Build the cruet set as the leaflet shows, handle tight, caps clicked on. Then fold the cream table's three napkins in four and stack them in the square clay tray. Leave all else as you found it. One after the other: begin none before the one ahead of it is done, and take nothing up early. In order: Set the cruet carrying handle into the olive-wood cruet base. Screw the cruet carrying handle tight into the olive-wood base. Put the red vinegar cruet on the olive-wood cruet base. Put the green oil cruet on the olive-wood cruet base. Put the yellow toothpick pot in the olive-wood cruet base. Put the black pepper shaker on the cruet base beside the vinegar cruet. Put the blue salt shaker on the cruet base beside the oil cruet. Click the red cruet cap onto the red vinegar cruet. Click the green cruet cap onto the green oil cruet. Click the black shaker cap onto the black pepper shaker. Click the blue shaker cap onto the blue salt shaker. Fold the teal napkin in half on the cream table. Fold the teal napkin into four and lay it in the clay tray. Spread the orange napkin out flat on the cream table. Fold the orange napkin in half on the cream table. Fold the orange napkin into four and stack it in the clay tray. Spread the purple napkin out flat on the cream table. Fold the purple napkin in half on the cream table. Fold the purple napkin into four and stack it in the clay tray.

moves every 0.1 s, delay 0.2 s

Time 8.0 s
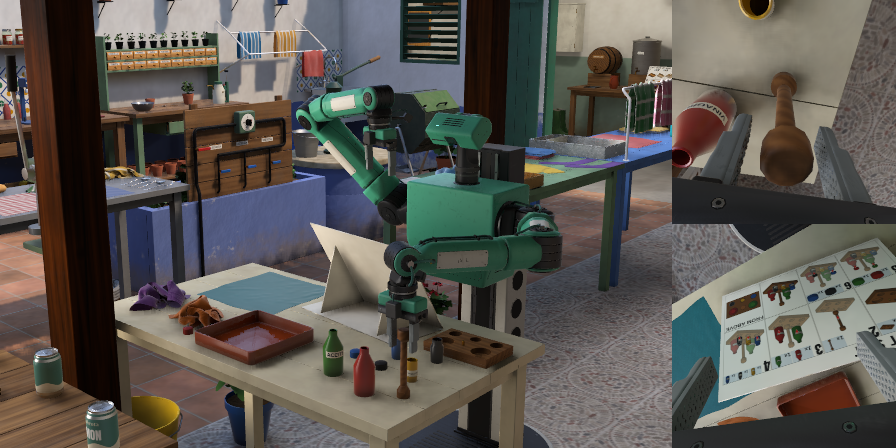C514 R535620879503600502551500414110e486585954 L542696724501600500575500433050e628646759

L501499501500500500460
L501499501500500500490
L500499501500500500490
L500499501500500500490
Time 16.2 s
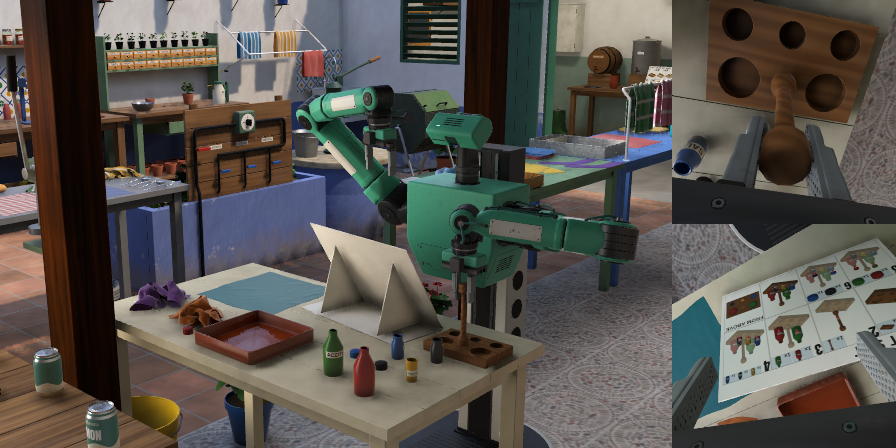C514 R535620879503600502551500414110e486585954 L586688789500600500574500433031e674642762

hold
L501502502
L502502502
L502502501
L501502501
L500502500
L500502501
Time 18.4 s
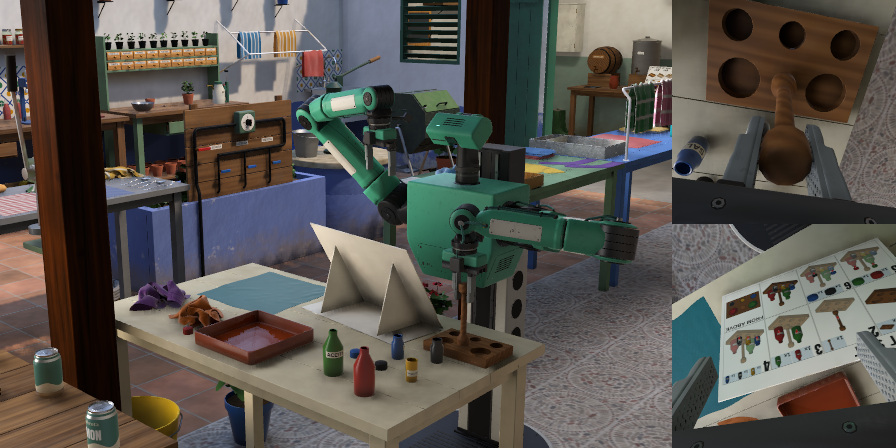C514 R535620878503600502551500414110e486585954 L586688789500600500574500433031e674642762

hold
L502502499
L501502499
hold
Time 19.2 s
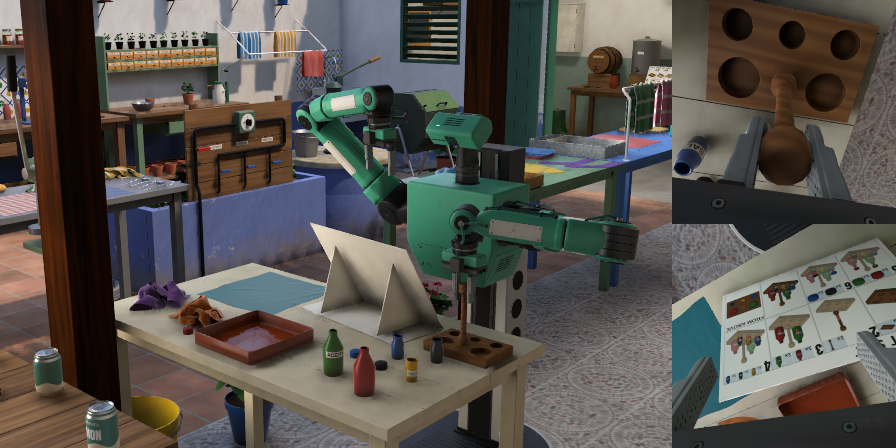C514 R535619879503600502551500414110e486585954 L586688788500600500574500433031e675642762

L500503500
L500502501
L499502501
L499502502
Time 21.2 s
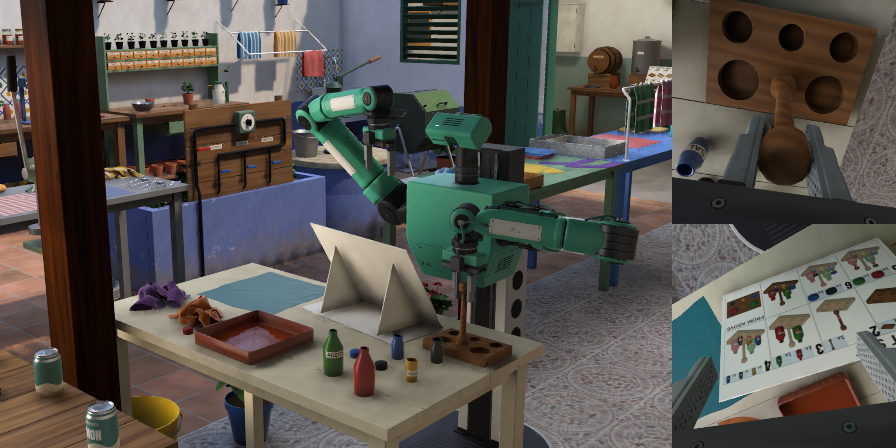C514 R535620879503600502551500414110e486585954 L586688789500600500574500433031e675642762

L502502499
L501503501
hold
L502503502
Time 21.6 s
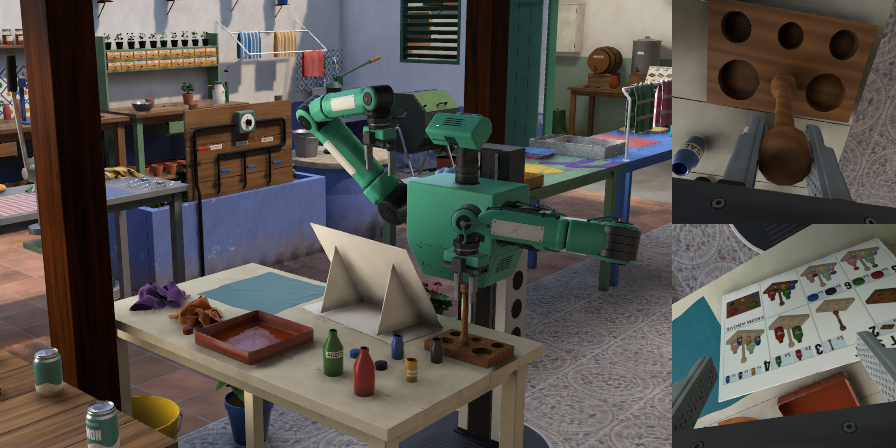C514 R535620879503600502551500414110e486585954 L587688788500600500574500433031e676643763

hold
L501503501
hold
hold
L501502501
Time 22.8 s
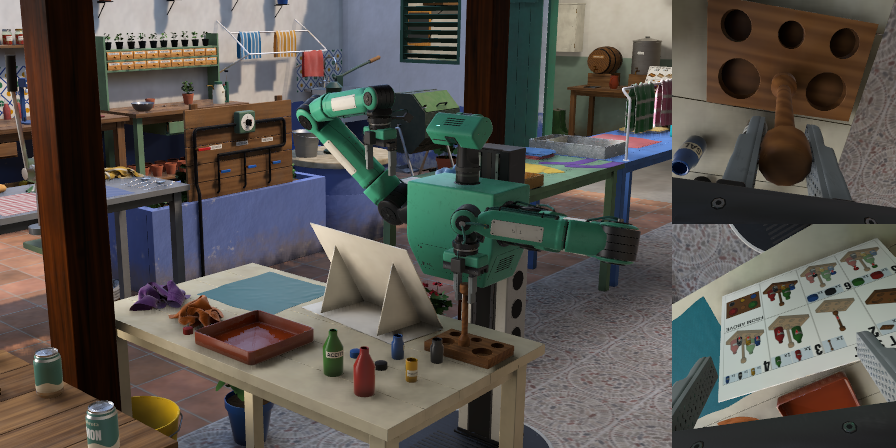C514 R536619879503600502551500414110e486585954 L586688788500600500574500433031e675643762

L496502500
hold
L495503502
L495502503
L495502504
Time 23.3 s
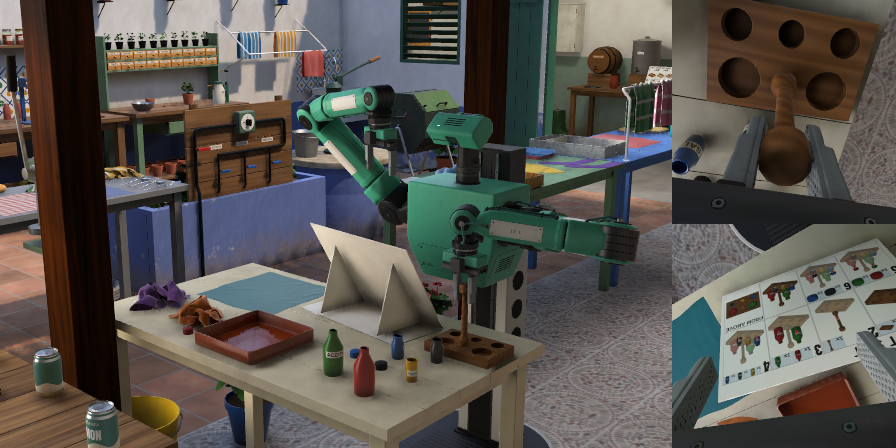C514 R536619878503600502551500414110e486585954 L586688787500600500574500433031e674643762

L497503503
L499503502
L501502501
L502502500
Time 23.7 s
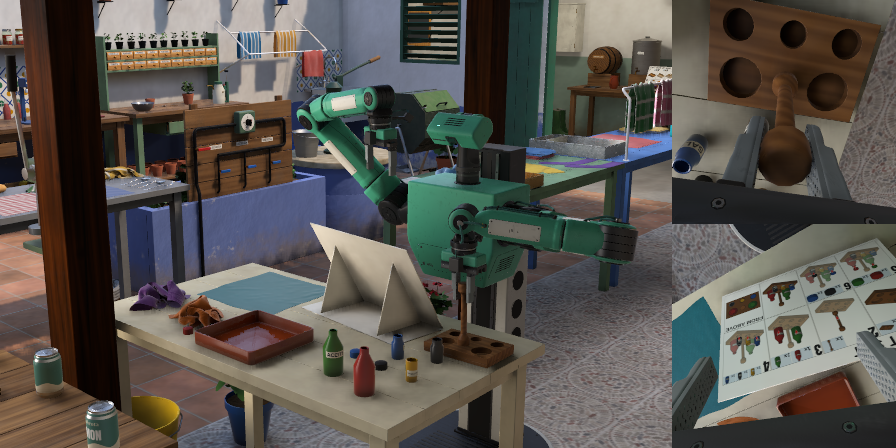C514 R536619878503600502551500414110e486585954 L585688788501600500574499433031e673642762

L502501500500501500500
L499501502
L499501503
L499502502
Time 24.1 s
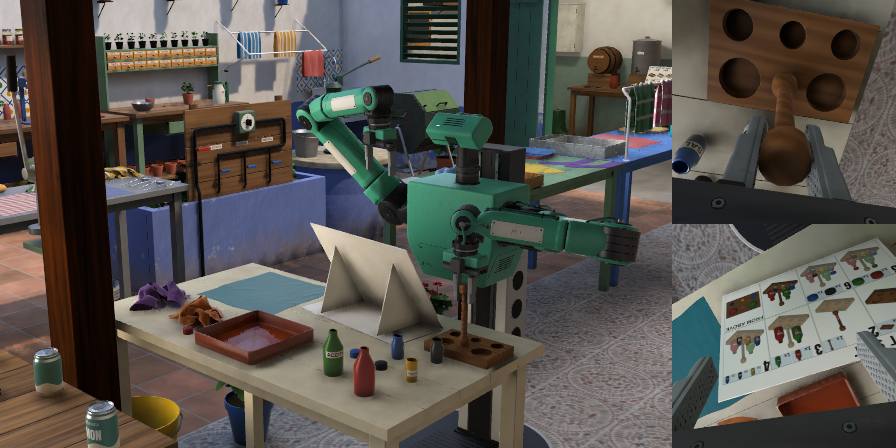C514 R535620878503600502551500414110e486585954 L586689787500600501574501432031e675643762

L500503502
L501503502
hold
hold
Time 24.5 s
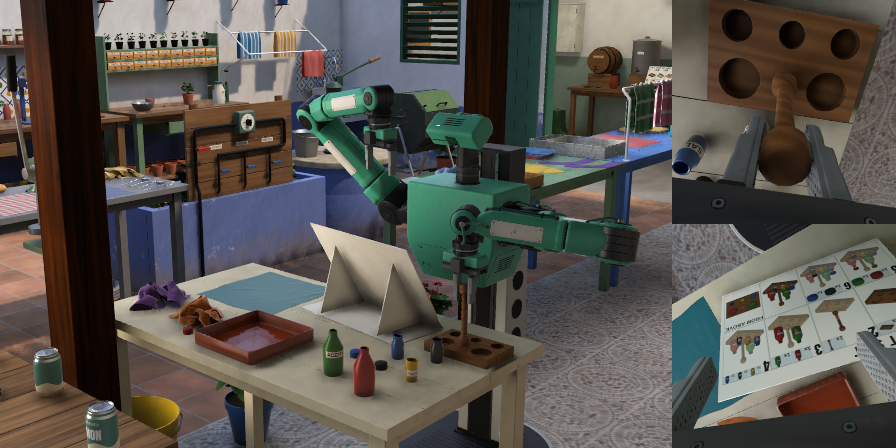C514 R536619878503600502551500414110e486585954 L586689788500600500573500432031e675643762

L501502501
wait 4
L500502501
hold
L500502502
L499502503
hold
L499503504
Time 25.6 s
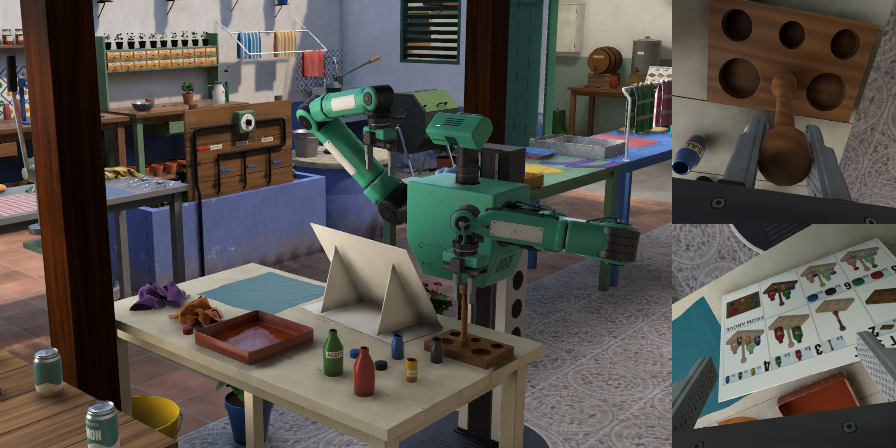C514 R535619879503600502551500414110e486585954 L586689788500600500573500432031e675643762

L498502505
L498502506
L498502507
L499502507
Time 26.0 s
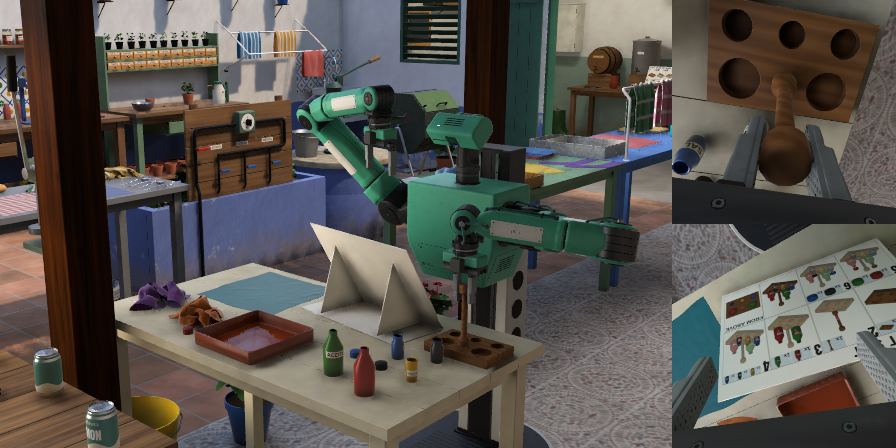C514 R536619878503600502551500414110e486585954 L586688788500600500574500432031e674643762

L501502507
L503502506
L503502506
hold
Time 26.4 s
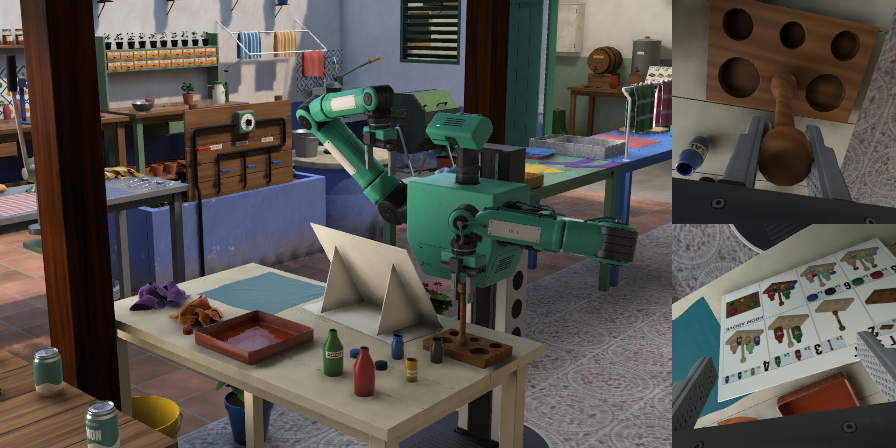C514 R535620878503600502551500414110e486585954 L585688789500600500573500432031e674643762

L503503504
L503502503
hold
L503503503
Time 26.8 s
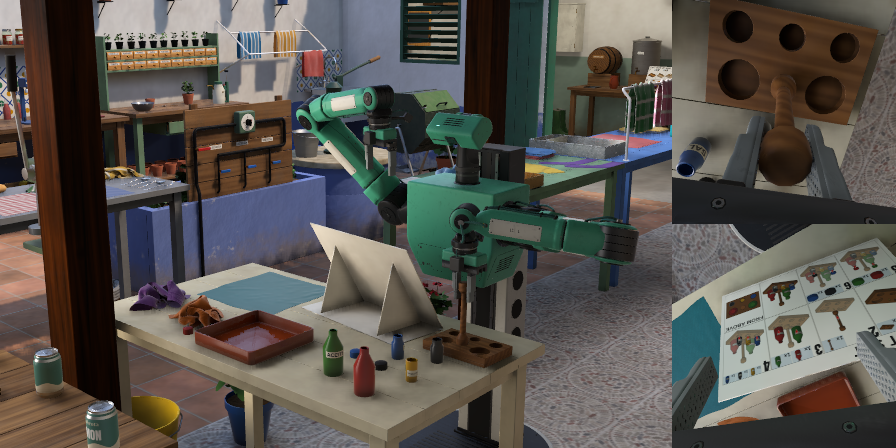C514 R535620878503600502551500414110e486585954 L586688789500600500573500432031e674643762

L504502502
L505502501
L505503500
L505503500
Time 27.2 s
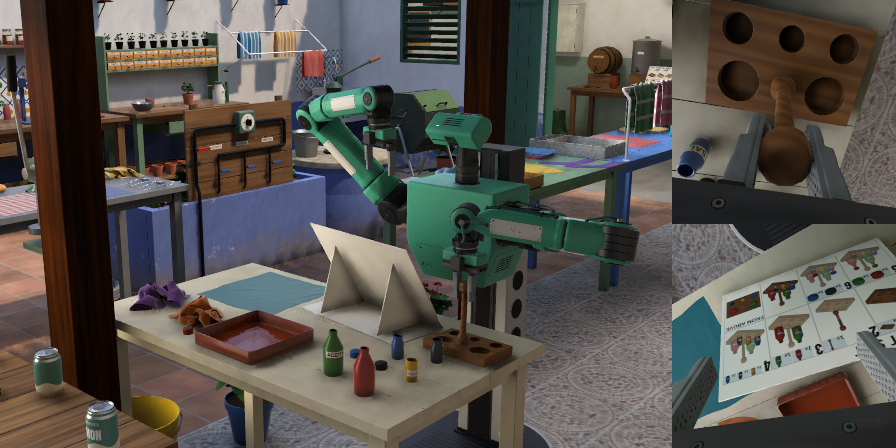C514 R535620879503600502551500414110e486585954 L586688790500600500573500432031e675643762

L506503499
L506502497
L506502497
L504502499
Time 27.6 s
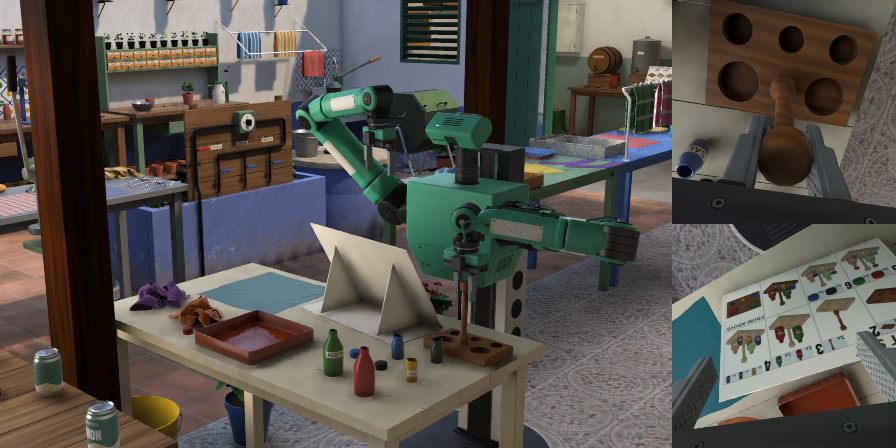C514 R535620879503600502551500414110e486585954 L587688789500600500573500432031e676643763

L502502500
L500502501
hold
L501503502
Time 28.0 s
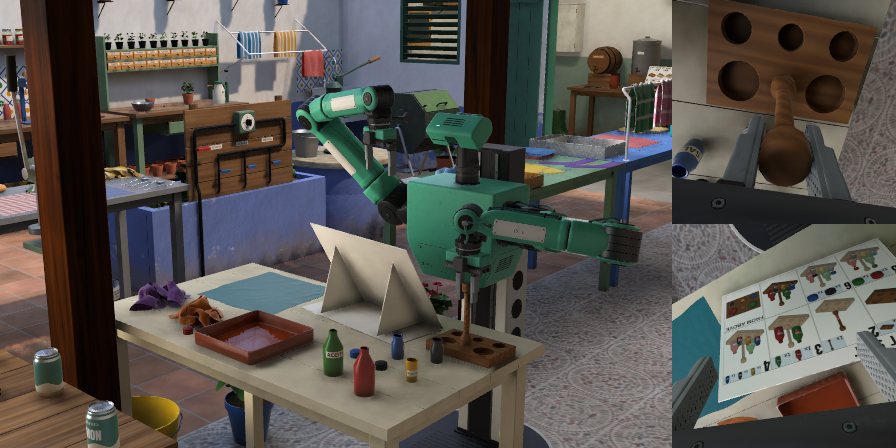C514 R535620879503600502551500414110e486585954 L588688788500600500573500432031e677644763

L501503502
L501503501
hold
hold
L501502501
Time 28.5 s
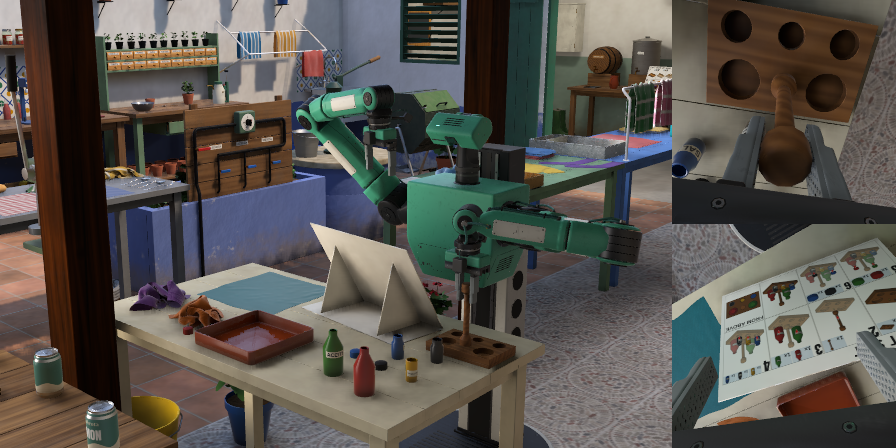C514 R535620878503600502551500414110e486585954 L588689788500600500573500432031e676644763

hold
L501502502
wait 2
L500502501
hold
L501502501
hold
L500502502
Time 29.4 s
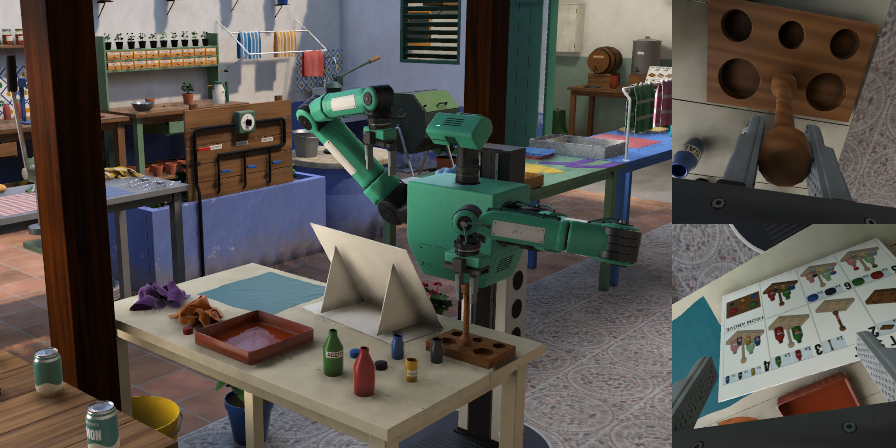C514 R535619879503600502551500414110e486585954 L587689788500600500573500432031e676644763

L501502502
L502502501
hold
L501502500
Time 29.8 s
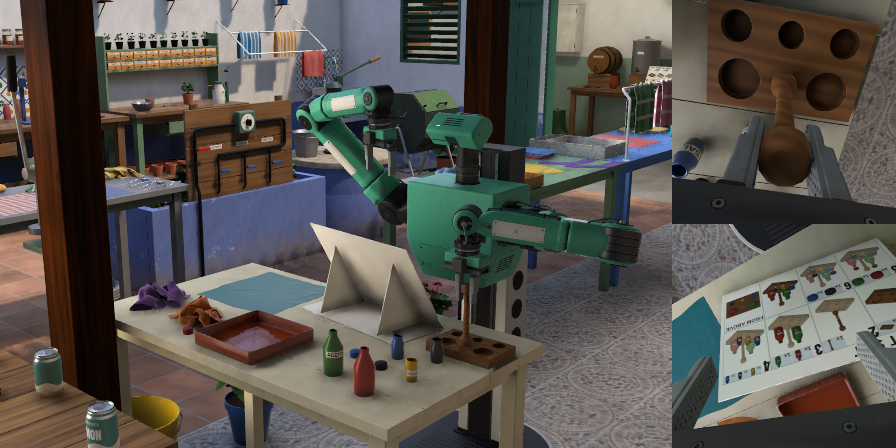C514 R535620878503600502551500414110e486585954 L587689788500600500573500432031e676644763

hold
L500502501
hold
L500502500
L499502501
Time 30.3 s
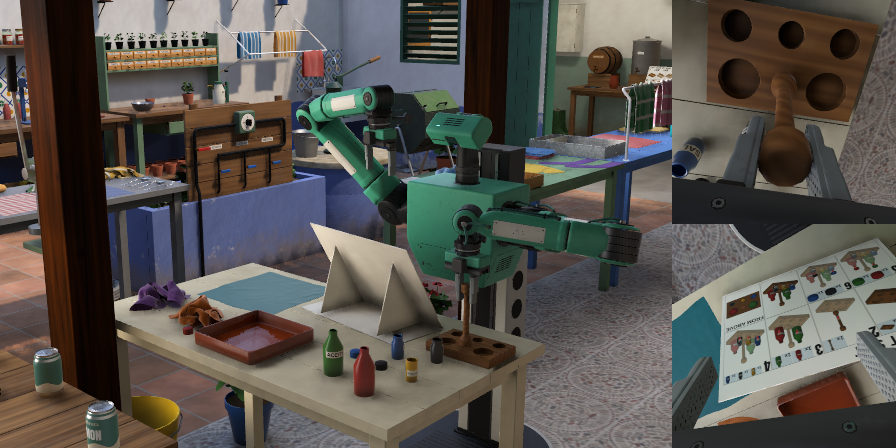C514 R535619879503600502551500414110e486585954 L587689788500600500573500432031e676644763

L500502502
L500502503
hold
L501502503
hold
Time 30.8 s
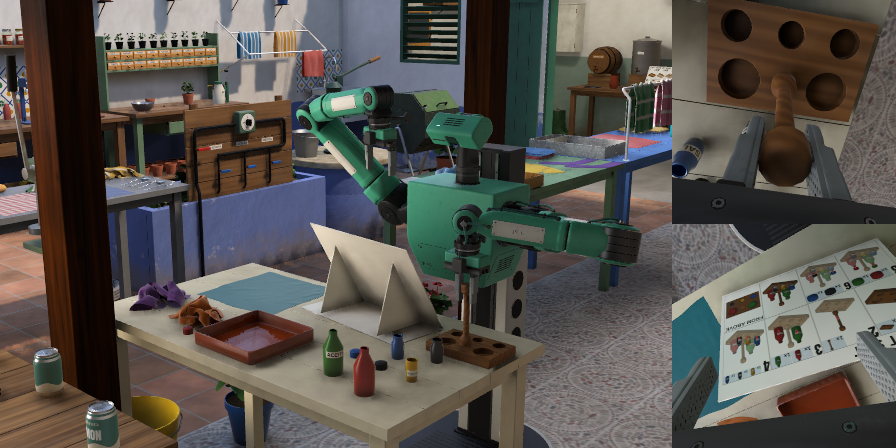C514 R535620878503600502551500414110e486585954 L587689788500600500573500432031e676644762

L502501504
hold
L503502503
L502502501
hold
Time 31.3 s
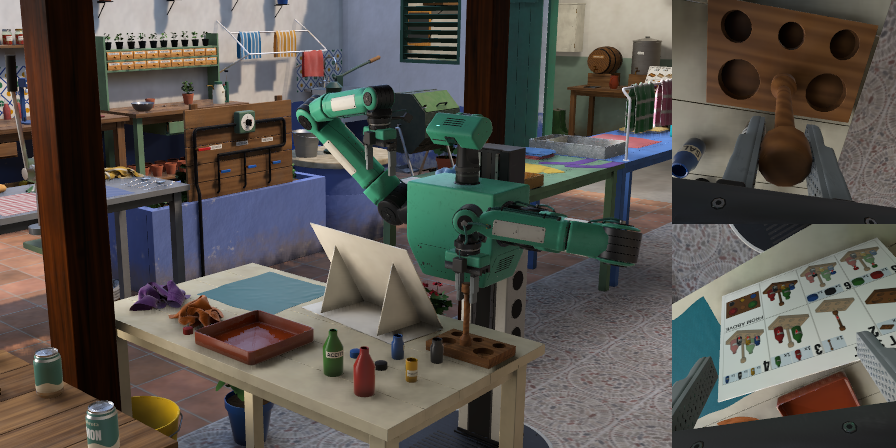C514 R535620878503600502551500414110e486585954 L588688788500600500573500432031e676644763

L502502500
L503502499
L502502499
hold
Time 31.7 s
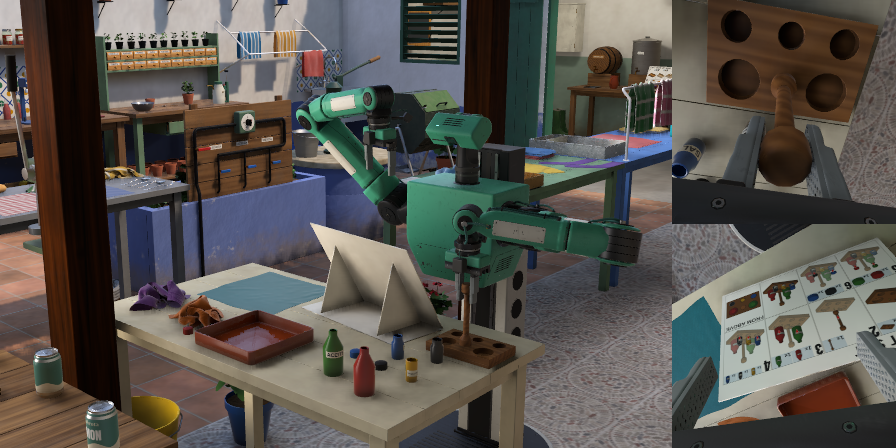C514 R535620879503600502551500414110e486585954 L588689788500600500573500432031e677644763

hold
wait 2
L501503500500503499500
L501504500500507499500
L501504500500513500500
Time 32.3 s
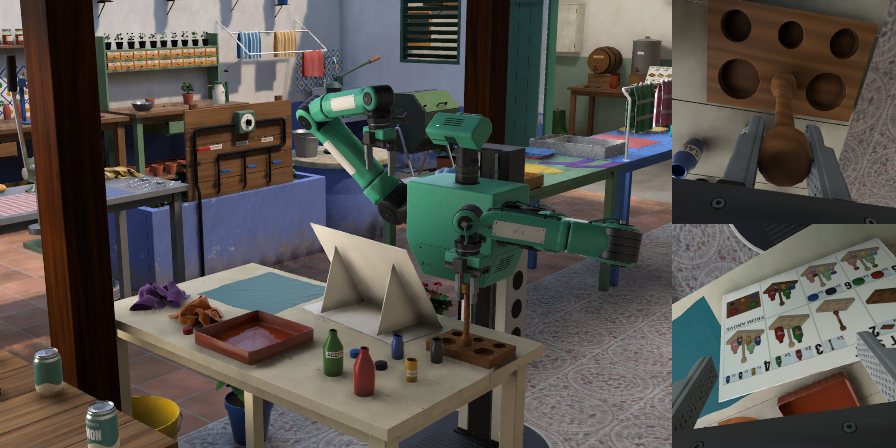C514 R535620879503600502551500414110e486585954 L588689788500600500573500432031e677644763

L501505500500519500500
L501505500501522500500
L501505499501522500500
L502505499500522500500
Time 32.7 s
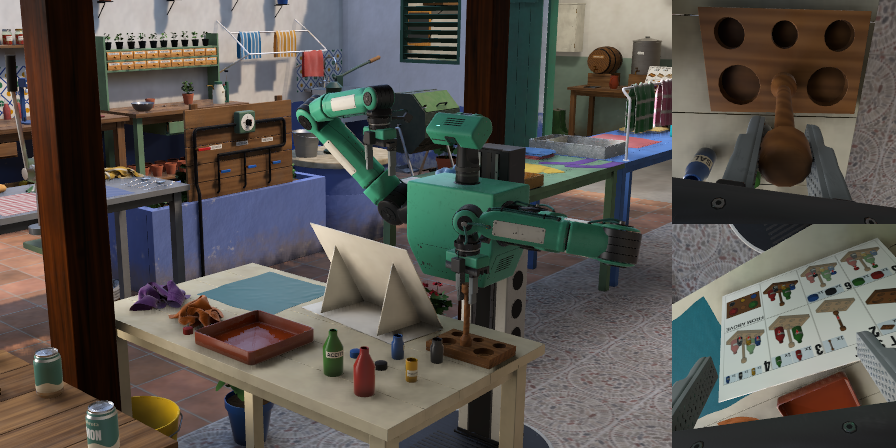C514 R535620879503600502551500414110e486585954 L588689788500600500561500420031e676645762

L502505499500522500500
L502505499500522500500
L502505499500522500500
L502505498500522500500
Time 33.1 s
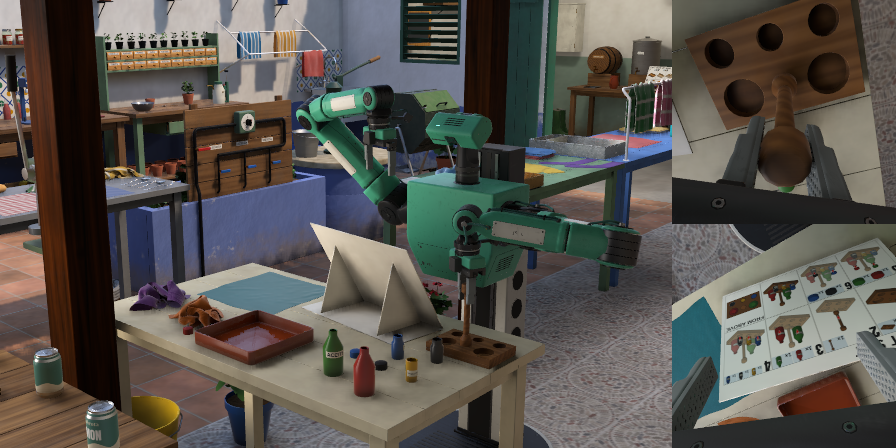C514 R535620879503600502551500414110e486585954 L587689788500600501533500406031e676646762

L502505498500522500500
L502505498500522500500
L502505498500522500500
L502505497501522500500
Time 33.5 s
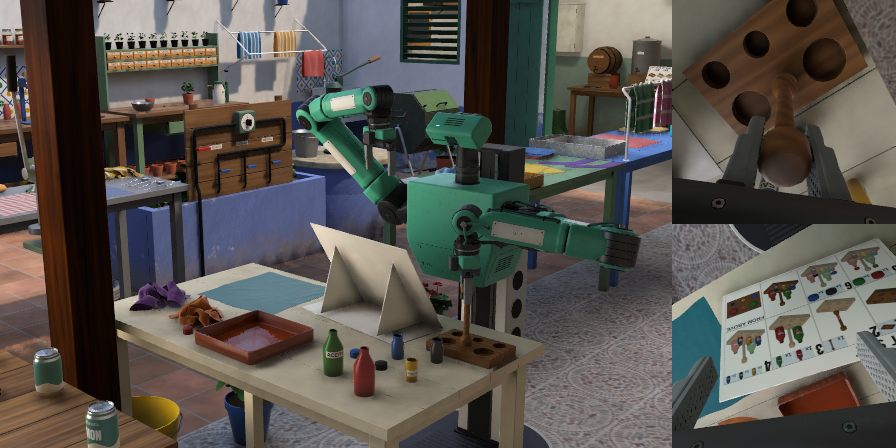C514 R535620879503600502551500414110e486585954 L587689788500600500502500400031e676647762

L502505497501522500500
L502505497500521500500
L502505497500522500500
L502505497500522500500
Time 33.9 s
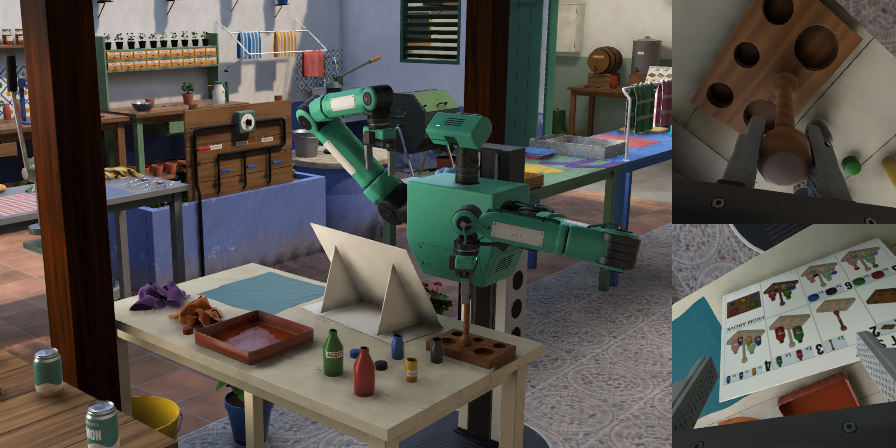C514 R535620879503600502551500414110e486585954 L587689788500600501471501404031e675648762

L502506497500522500500
L502506497500522500500
L502505497500522500500
L502505497500522500500
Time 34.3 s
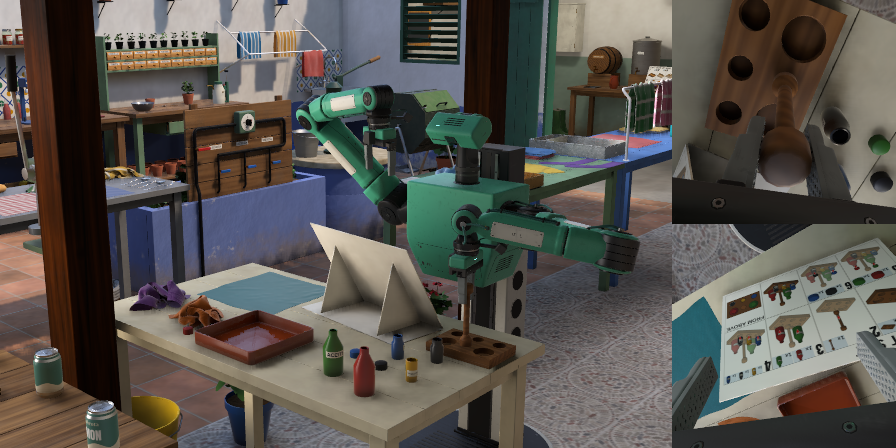C514 R535620879503600502551500414110e486585954 L587689788501600501443501418031e675649762

L502505497500522500500
L503505498500522500500
L503506498501522500500
L502505498501522500500
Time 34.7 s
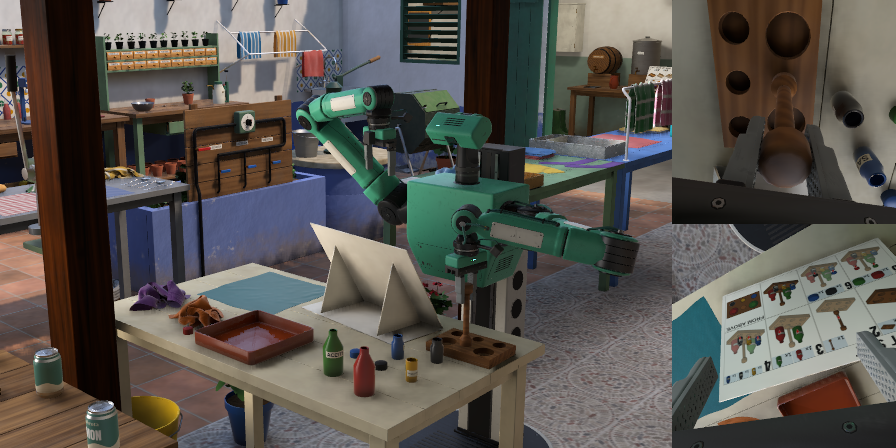C514 R535620879503600502551500414110e486585954 L587689788501600500420501440031e675650761

L502505497501521500500
L502505497500521500500
L502505498500522500500
L502505498500522500500
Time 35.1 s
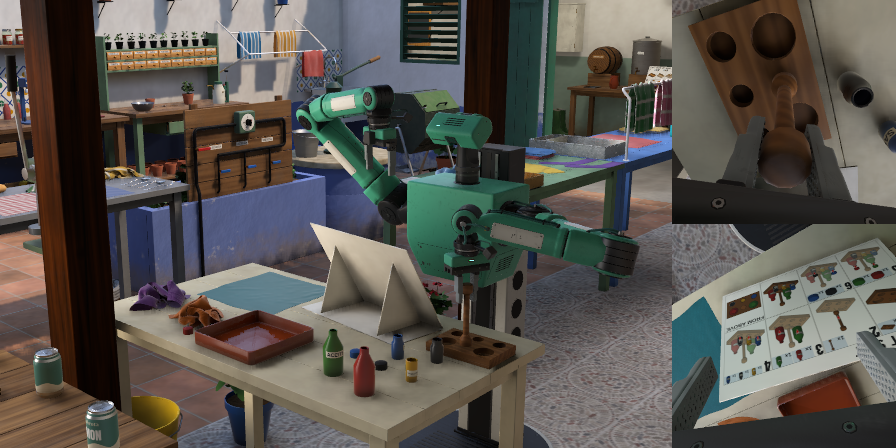C514 R535620879503600502551500414110e486585954 L587689788500600501406501467031e675651761

L502506498501522500500
L502505498501522500500
L501505498500522500500
L501505498500522500500
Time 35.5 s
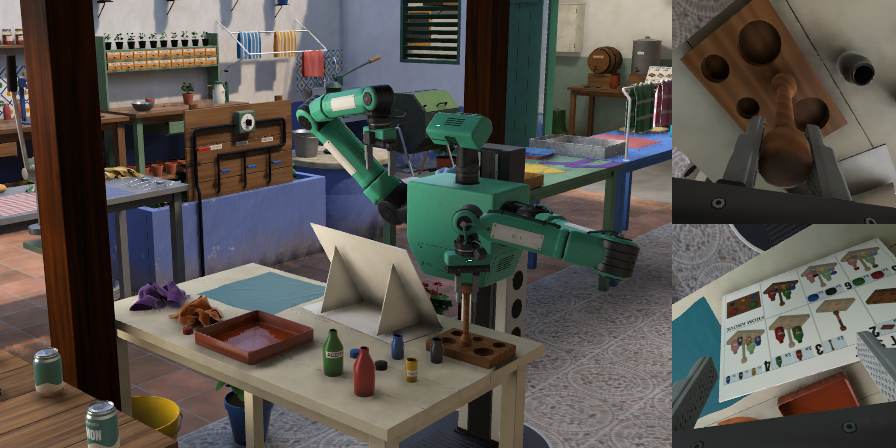C514 R535619879503600502551500414110e486585954 L588689788500600500400500498031e675652761

L501505498500522500500
L501505499500522500500
L501505499500522500500
L501505499501522499500
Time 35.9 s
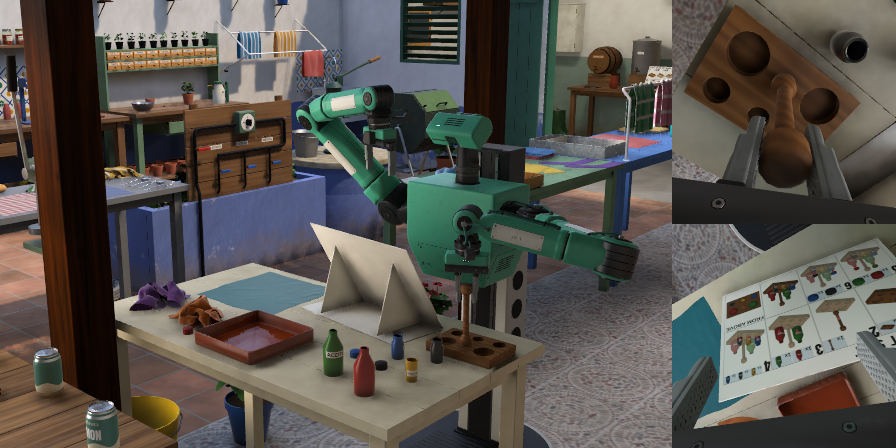C514 R535619879503600502551500414110e486585954 L588689788500600500404500529031e675653761

L501505499501522499500
L500505499500522500500
L500505499500522500500
L500505499500522500500
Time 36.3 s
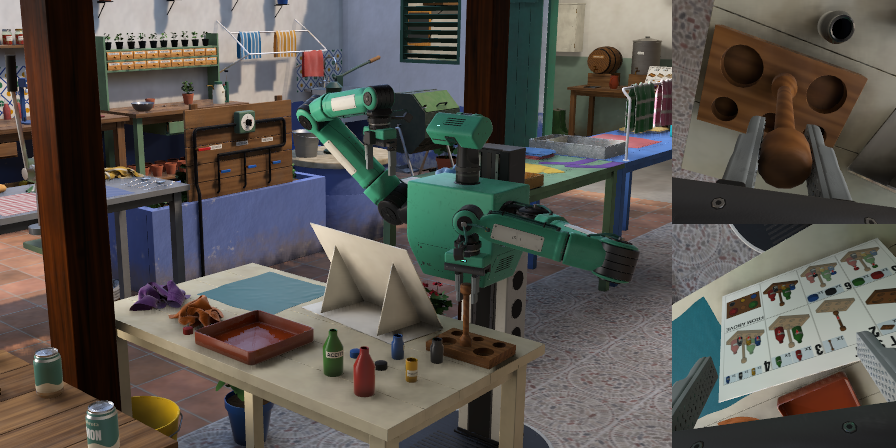C514 R535619879503600502551500414110e486585954 L588689788500600501418500557031e674654761

L500505500501522499500
L500505500501522499500
L500505500500522500500
L500505500500522500500
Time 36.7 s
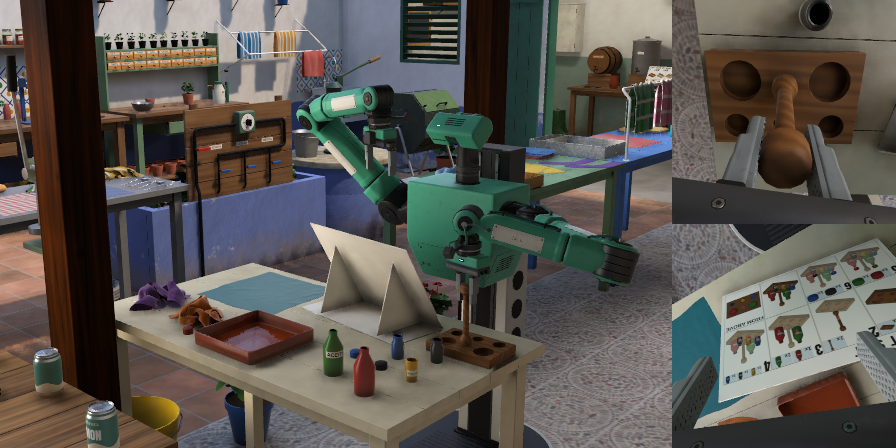C514 R535619879503600502551500414110e486585954 L588689788500600500440500580031e674655761

L500504500500522500500
L499504500501522500500
L499505500501522500500
L499505501500522500500
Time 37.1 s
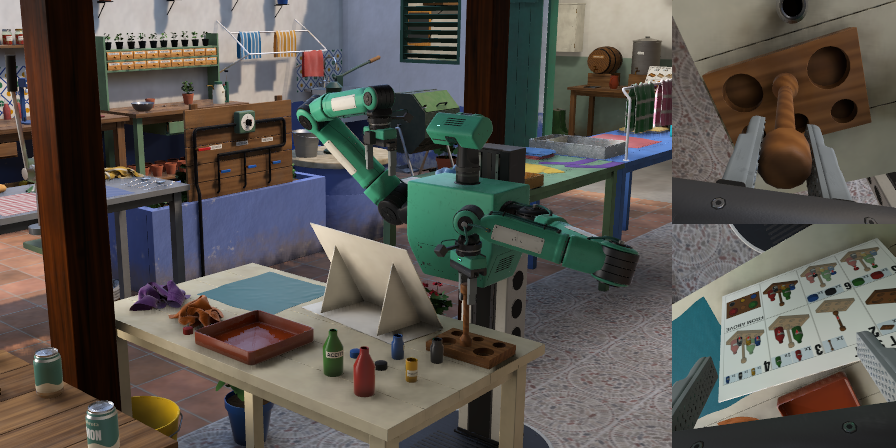C514 R536619879503600502551500414110e486585954 L588689788500600500467500594031e674656761

L499505501500520500500
L499505501500513499500
hold
hold
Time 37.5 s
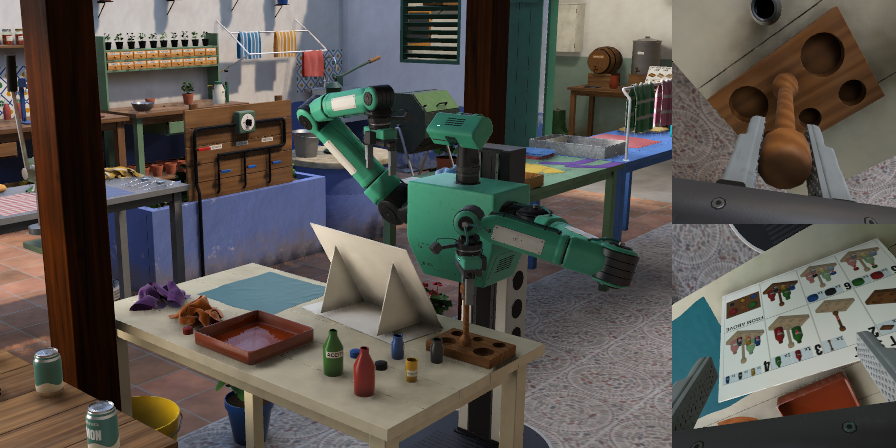C514 R536619879503600502551500414110e486585954 L588689788500600500497500600031e674657761

L499500501500500500516
L499501501500499500500
L499500501500494500500
L500499501500487500500
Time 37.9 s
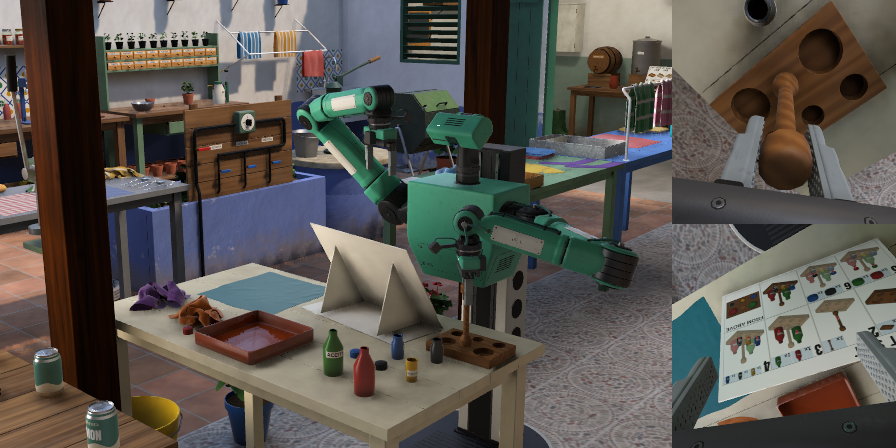C514 R536620879503600502551500414110e486585954 L588689788500600500501500600043e674657761

L501499501500470500500
L501499501499454499500
L501499501499447499500
L500499501499445500500e500494501
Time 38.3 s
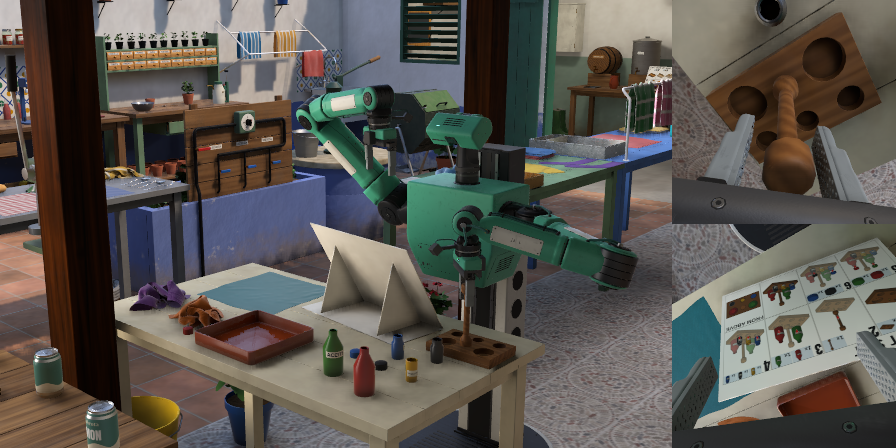C514 R535619879503600502551500414110e486585954 L588689787500600501479499598047e674657761

L500500501499445500500
L500499501499445499500
L500499502499445499500
L500499501499445500500e502496500
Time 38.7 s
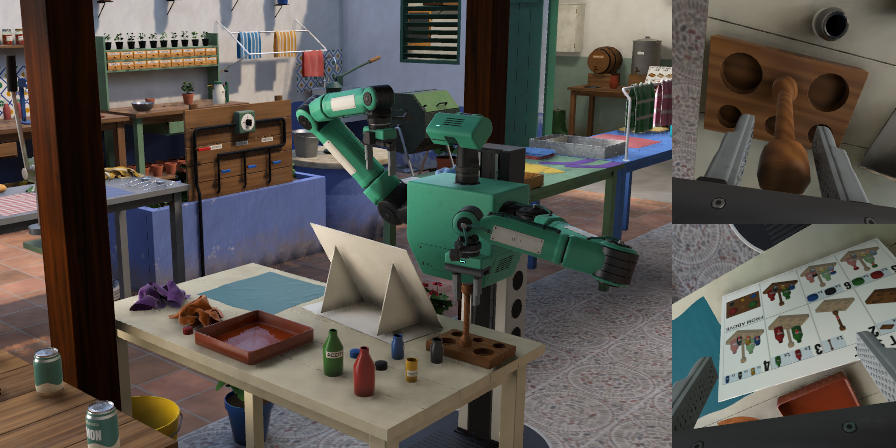C514 R535619878503600502551500414110e486585954 L588689787500600500416500555047e674655761

Re499501499 L501499501499445500500
L501499501499445500500e500495501
L501500501499445499500
L500499501499445499500
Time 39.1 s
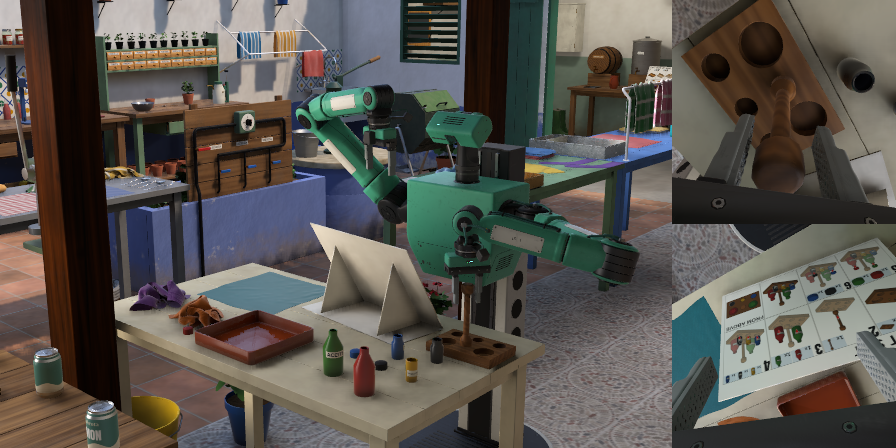C514 R535619879503600502551500414110e485584954 L588689787500600501402500479047e674654761

L500500501499445499500
L500499501499444500500e500494501
L500499501499444500500
L501499501499445500500
